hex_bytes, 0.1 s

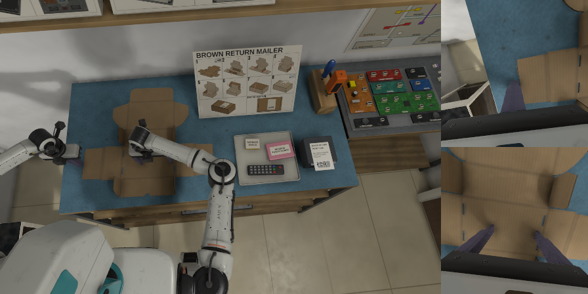R -257 1126 363, 0 100 1, 100 0 5, 113. L -575 1126 352, 0 100 0, 100 0 4, 0. Base. Camera 1141, 1 94 35, 100 -1 0

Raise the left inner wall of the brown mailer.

8008008008008008001C57FA83180D800800800FF4800800800
